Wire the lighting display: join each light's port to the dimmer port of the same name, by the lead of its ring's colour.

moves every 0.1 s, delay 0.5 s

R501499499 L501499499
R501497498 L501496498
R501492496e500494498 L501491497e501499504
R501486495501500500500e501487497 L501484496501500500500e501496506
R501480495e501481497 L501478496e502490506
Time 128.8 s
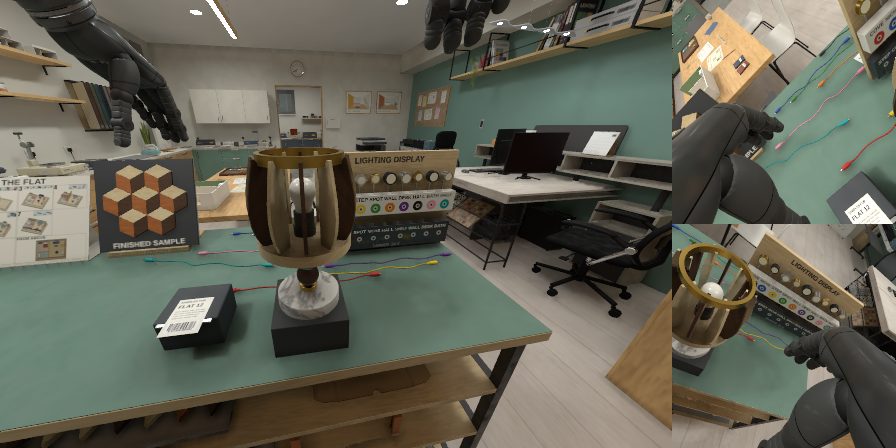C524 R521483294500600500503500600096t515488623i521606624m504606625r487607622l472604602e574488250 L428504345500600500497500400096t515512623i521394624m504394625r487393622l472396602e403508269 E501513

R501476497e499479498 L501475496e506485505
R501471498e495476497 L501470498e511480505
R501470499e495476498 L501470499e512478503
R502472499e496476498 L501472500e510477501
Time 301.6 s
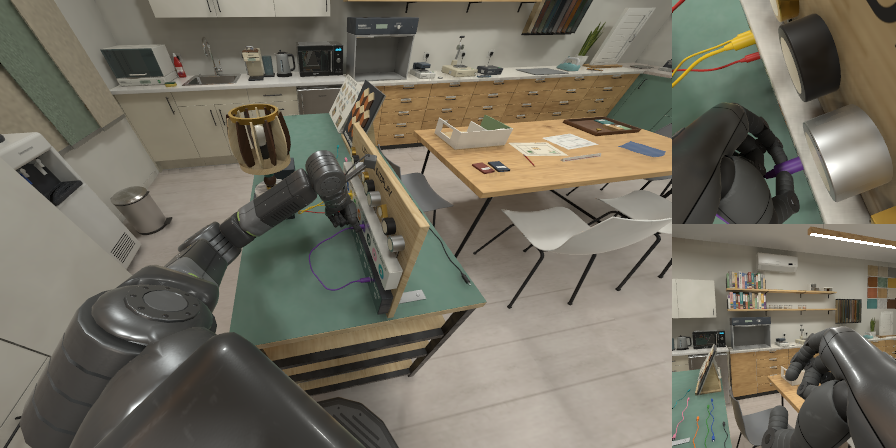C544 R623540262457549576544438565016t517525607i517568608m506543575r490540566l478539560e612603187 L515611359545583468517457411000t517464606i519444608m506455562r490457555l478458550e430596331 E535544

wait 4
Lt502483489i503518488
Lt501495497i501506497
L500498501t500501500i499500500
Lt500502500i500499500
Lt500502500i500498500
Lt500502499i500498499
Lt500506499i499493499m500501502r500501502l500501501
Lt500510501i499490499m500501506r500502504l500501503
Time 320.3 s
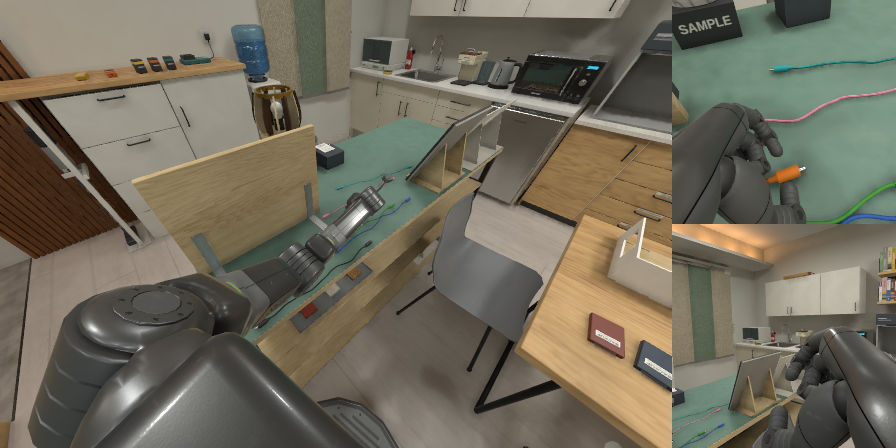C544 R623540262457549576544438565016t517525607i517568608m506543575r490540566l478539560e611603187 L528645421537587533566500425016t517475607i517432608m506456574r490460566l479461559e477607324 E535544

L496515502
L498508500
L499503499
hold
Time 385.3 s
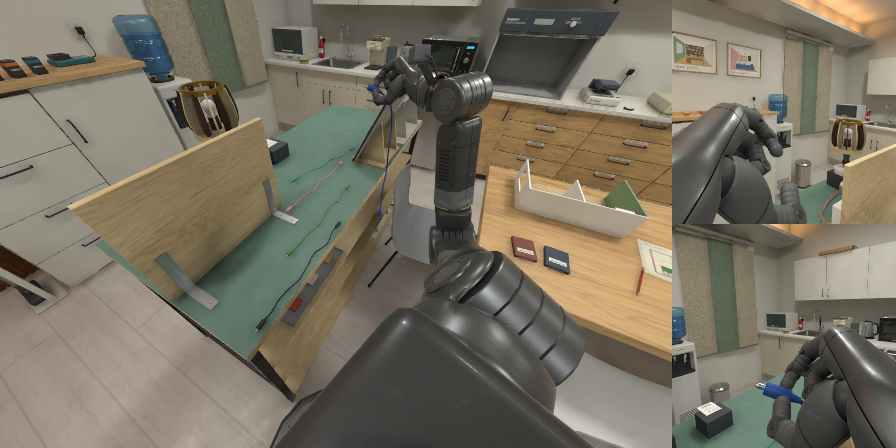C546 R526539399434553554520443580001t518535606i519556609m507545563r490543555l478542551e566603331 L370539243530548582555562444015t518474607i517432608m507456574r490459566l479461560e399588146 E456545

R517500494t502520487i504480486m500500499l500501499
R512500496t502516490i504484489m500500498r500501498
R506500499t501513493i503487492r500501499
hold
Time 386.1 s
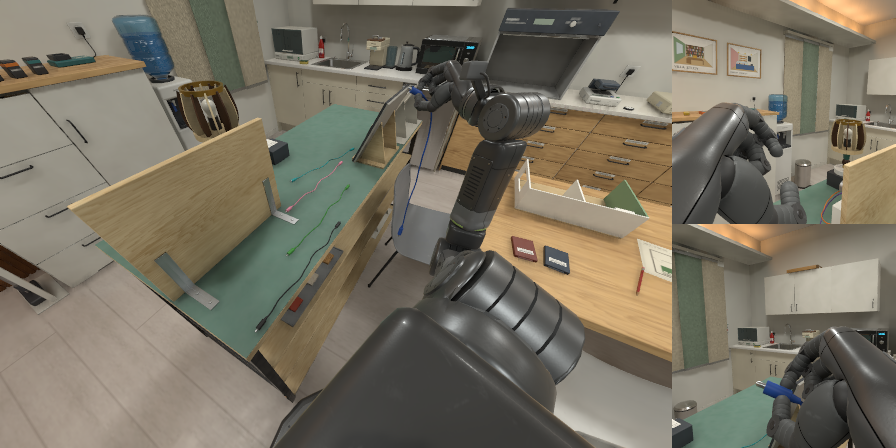C546 R545539392440549563528439574001t518535606i518556609m507546561r490544554l478543550e567607325 L370539243530548582555562444015t518474607i517432608m507456574r490459566l479461560e399588146 E456545

hold
hold
hold
hold
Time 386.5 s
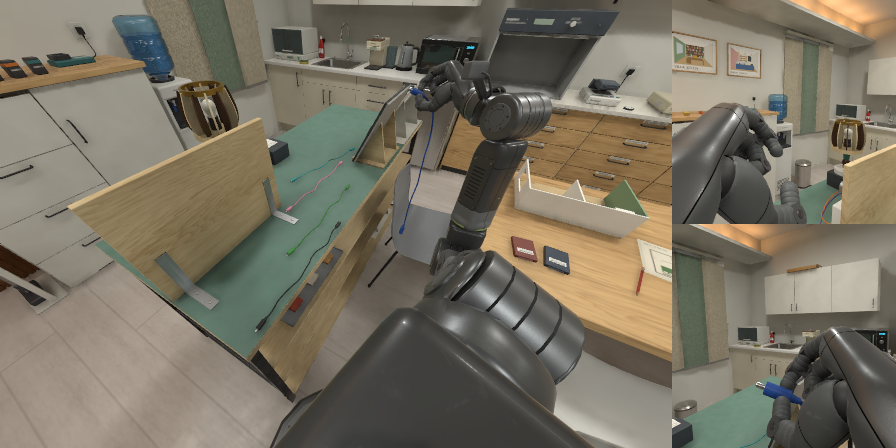C546 R545539392440549563528439574001t518534607i518556609m507545562r490544555l478542550e567607326 L370539243530548582555562444015t518474607i517432608m507456574r490459566l479461560e399588146 E456545

B500501499
B500503494
B500507486
R498499500 B500512477
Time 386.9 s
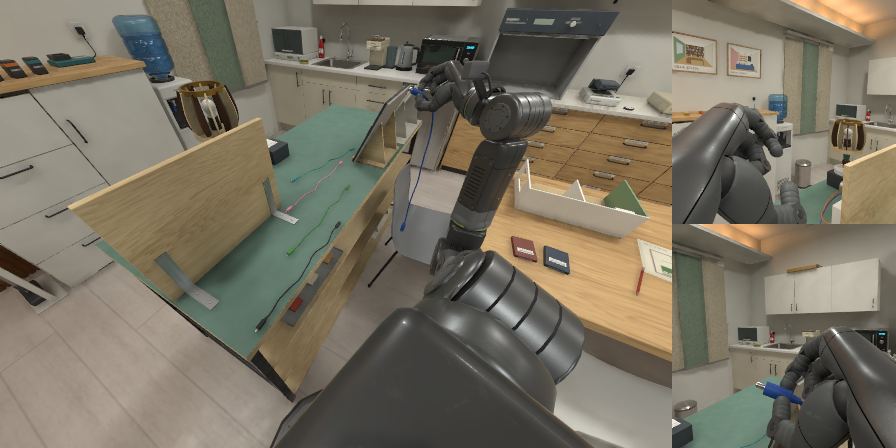C546 R545539392440549563528439574001t518534607i518556609m507546562r490544556l478542551e567607326 L370539243530548582555562444015t518474607i517432608m507456574r490459566l479461560e399588146 E456545

R497498499501500499500 B500517470
B500521462
B500526454
R498499500500500500500 B501529447
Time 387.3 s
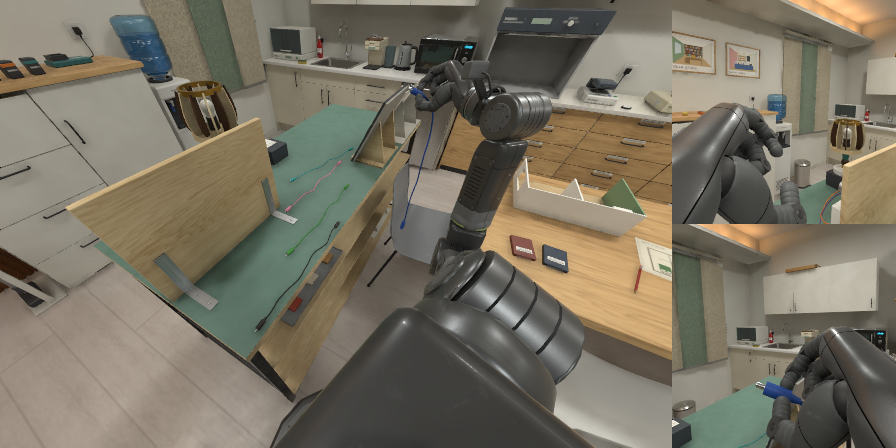C546 R545540392440549563528439574001t518534607i518556609m507546562r490544556l478542551e567607325 L370539243530548582555562444015t518474607i517432608m507456574r490459566l479461560e398588145 E456545

B501533440
B501535434
B502538429
B502540426
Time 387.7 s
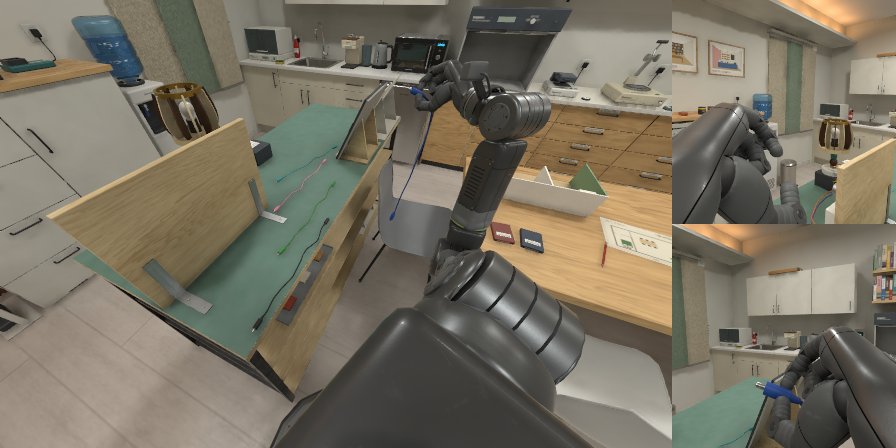C546 R545539392440549563527438574001t518534607i518556609m507546562r490544556l478542551e567607325 L370539243530548582555562444015t518474607i517432608m507456574r490459566l479461560e399588145 E456545

B502542422
B502544418
B503545416
B503546415
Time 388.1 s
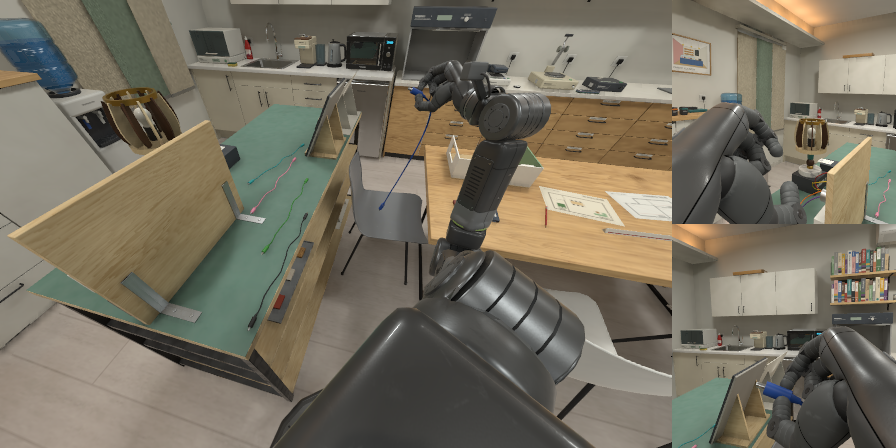C546 R545540392440549563528438574001t518534607i518555609m507546562r490544556l478542551e567607325 L370539243530548582555562444015t518474607i517432608m507456574r490459566l479461560e398588146 E456545

B502546415
B502546416
B502545417
B503544418
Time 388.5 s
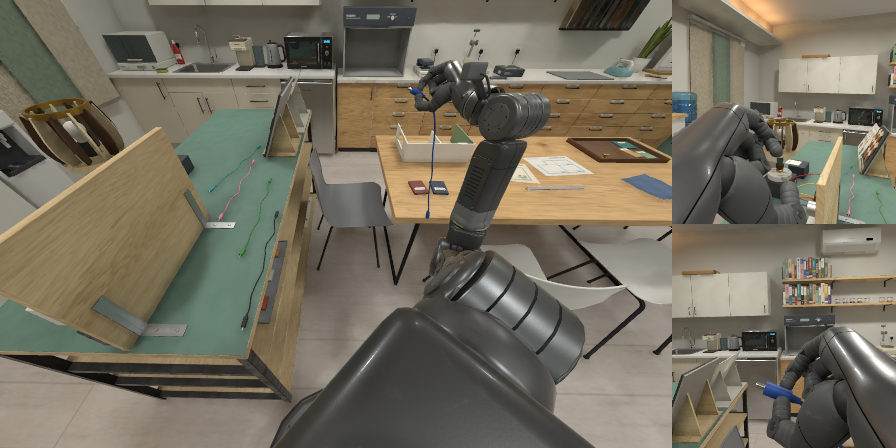C546 R545540393440549563528438574001t518534607i518555609m507546562r490544556l478542551e567607326 L370539243530548582555562444015t518474607i517432608m507456574r490459566l479461560e398588146 E456545

Rt502515492i503486491 B502542422
B502540425
B501537431
Rt501514492i502487492l501500500 B501536435
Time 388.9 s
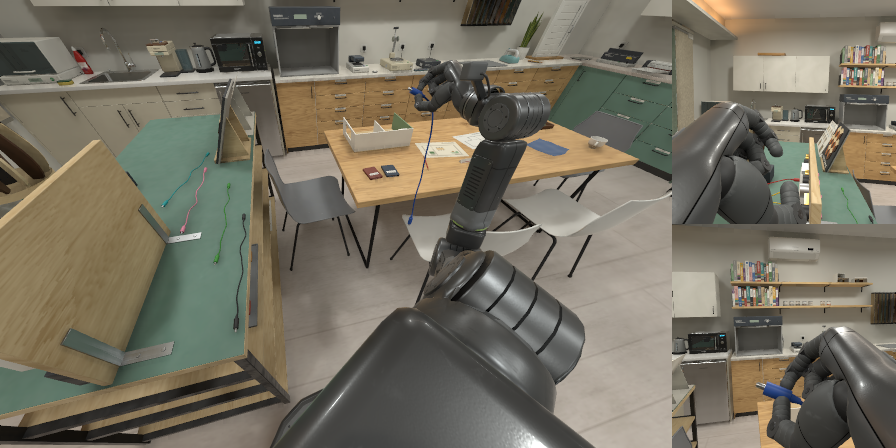C546 R545539393440549563528438574001t518534607i518555609m507546562r490544556l478542551e567607326 L370539243530548582555562444015t518474607i517432608m507456574r490459566l479461560e398588146 E456545

R500500501i503486491 B501532442
B501529447
Ri501487492 B501525453
B500520462
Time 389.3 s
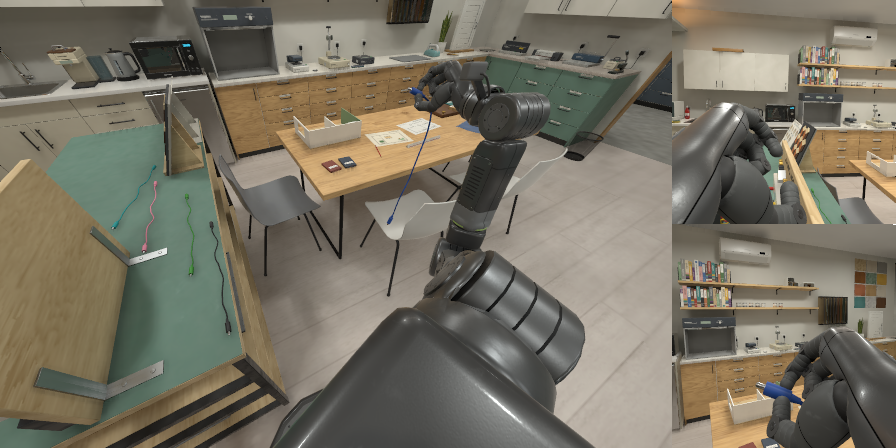C546 R545539393440549563527438574001t518534607i519556609m507546562r490544556l478542551e567607326 L370539243530548582555562444015t518474607i517432608m507456574r490459566l479461560e399588146 E456545

Rt502514493 B500516469
B500512478
B500508486
hold
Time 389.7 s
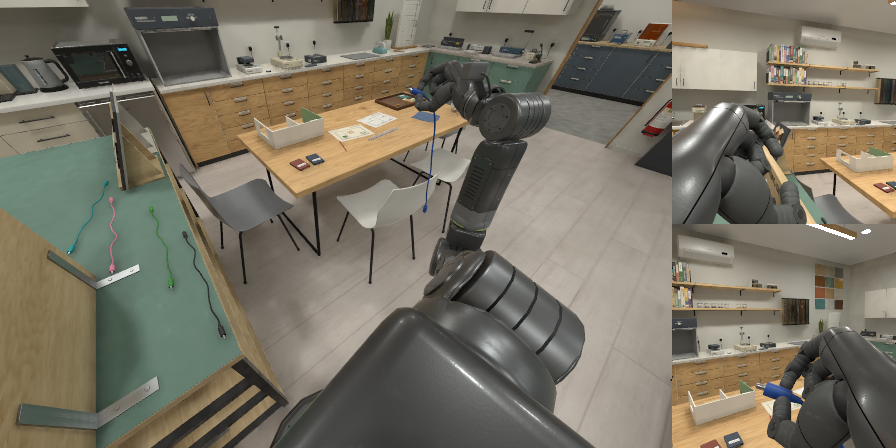C546 R545539392440549563527438574001t517534606i519556609m507546562r490544556l478542550e568607326 L370539243530548582555562444015t518474607i517432608m507456574r490459566l479461560e399588146 E456545

B500503499
B501508501
B501514501
B501521502
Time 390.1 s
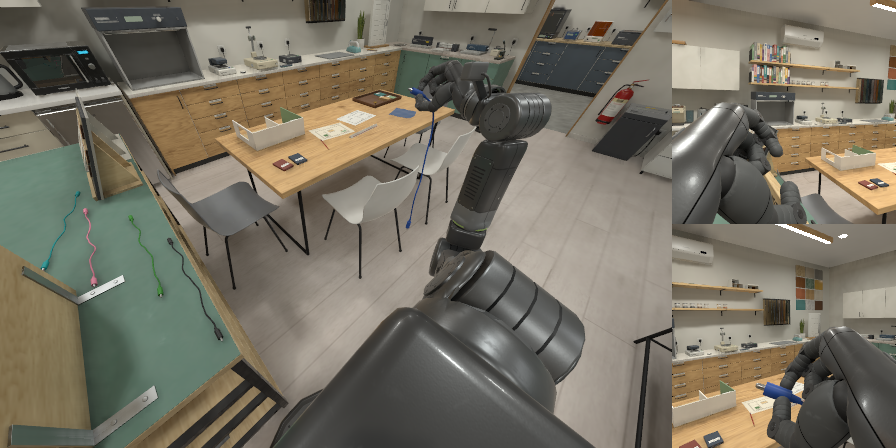C546 R545539392440549563527438574001t517534607i519556609m507546562r490544556l478542550e568607326 L370539243530548582555562444015t518474607i517432608m507456574r490459566l479461560e399588146 E456545

Rt502515491i503486491 B501527503
B502532503
B503537503
Rt502515492 B503543503
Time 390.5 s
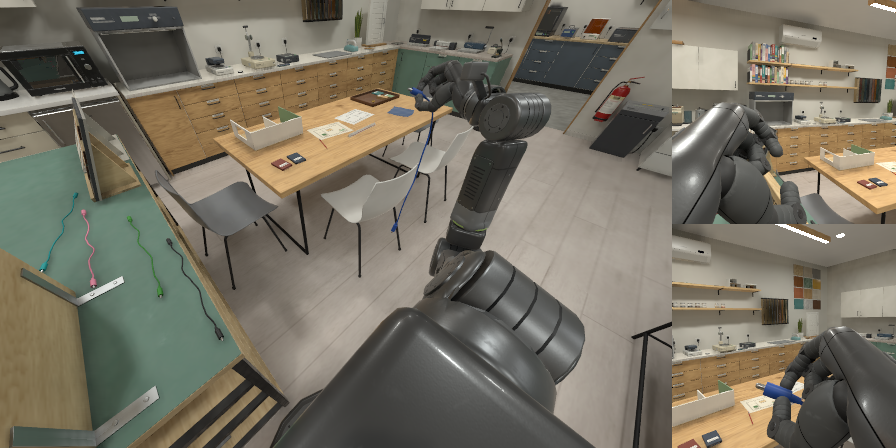C546 R545540392440549563528439574001t517534607i519556609m507546562r490544556l478542550e566607324 L370538243530549582555562444015t518474607i517432608m507456574r490459566l479461560e398588145 E456545

B503548504
B503551504
B504555505
B504558505
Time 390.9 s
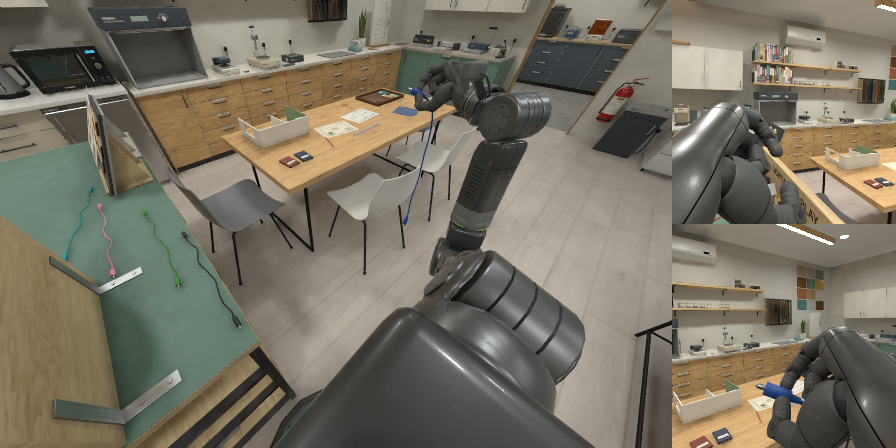C546 R545539392440549563528438574001t518534606i519556609m507546562r490544556l478542550e567607325 L370539242530548582555562444015t518474607i517432608m507456574r490459566l479461560e399588146 E456545

B504562505
B504565505
B504566506
Rt502517491i503485491 B504568506
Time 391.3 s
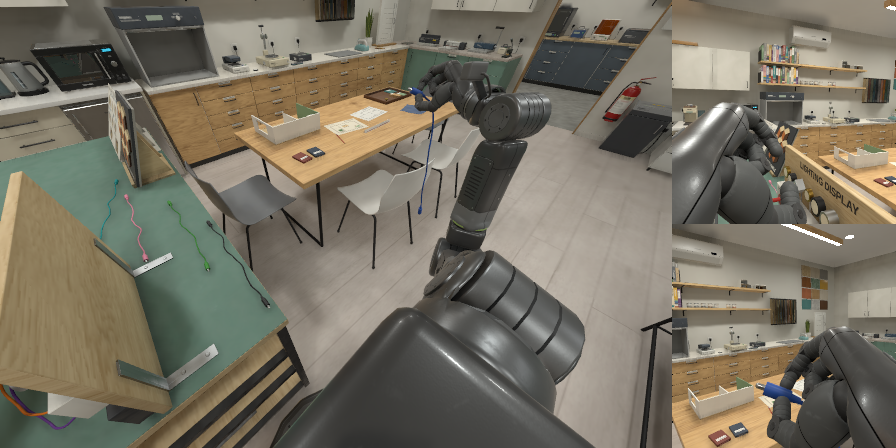C546 R545539392440549563527438574001t518534606i519556609m507546562r490544556l478542550e567607325 L370539243530548582555562444015t518474607i517432608m507456574r490459566l479461560e399588145 E456545

B504570506
Ri503485490 B504571506
B504571506
B504569506
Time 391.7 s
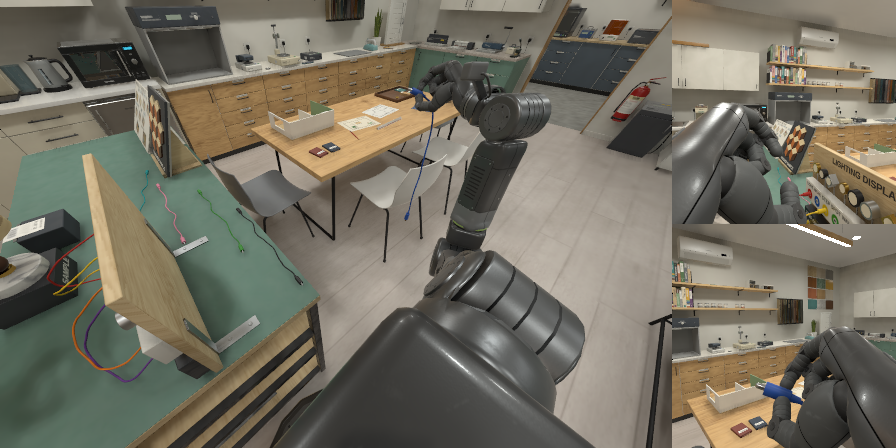C546 R545539392440549563527438574001t518534606i519556609m507546562r490544556l478542550e567607325 L370539243530548582555562444015t518474607i517432608m507456574r490459566l479461560e399588146 E456545

Rt502518490i503484489 B505570506
Rt502514492i502487492 B505567506
B504565505
Ri502487492 B503563505
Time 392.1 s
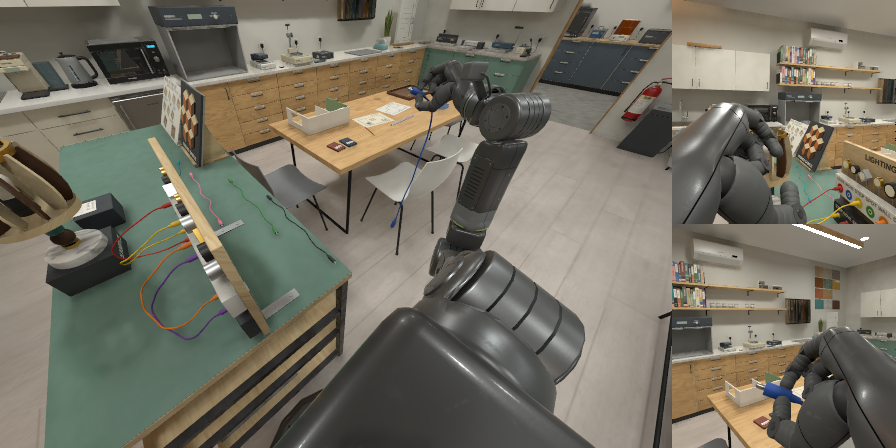C546 R545539392440549563527438574001t517535607i519556609m507546562r490544556l478542550e568607326 L370539243530548582555562444015t518474607i517432608m507456574r490459566l479461560e399588146 E456545

B503561505
B504557505
B504552505
B503547504
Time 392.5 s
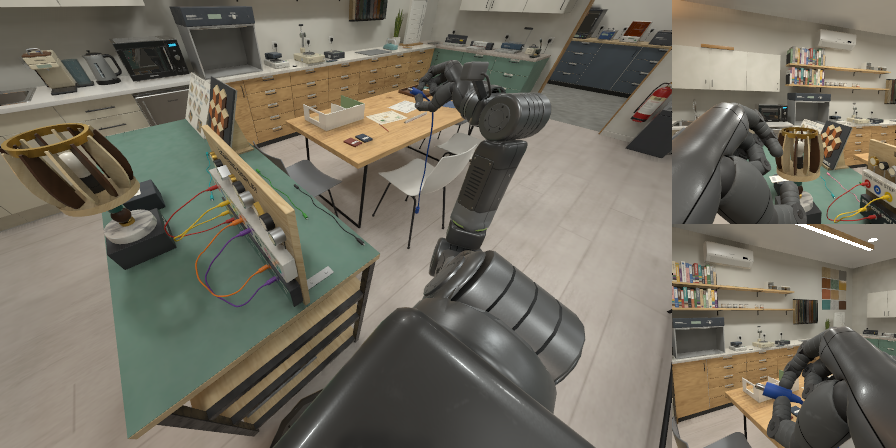C546 R545539392440549563527438574001t518534607i520556609m507546562r490544556l478542550e568607326 L370539243530548582555562444015t518474607i517432608m507456574r490459566l479461560e400588146 E456545

B503543504
B502538503
Rt502515491i503486491 B502532503
B502527502
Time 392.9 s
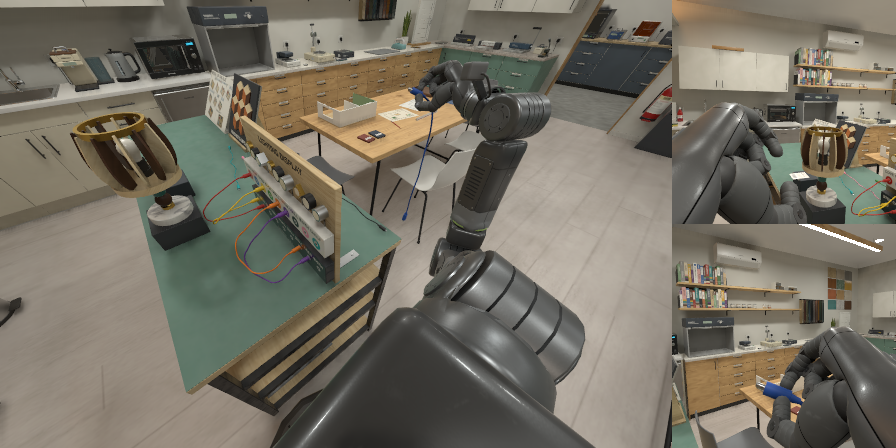C546 R545539392440549563527438574001t518535607i518556609m507546562r490544556l478542550e568607326 L370539243530548582555562444015t518474607i517432608m507456574r490459566l479461560e400588147 E456545

B502521502
B501516501
B500509501
B500504500
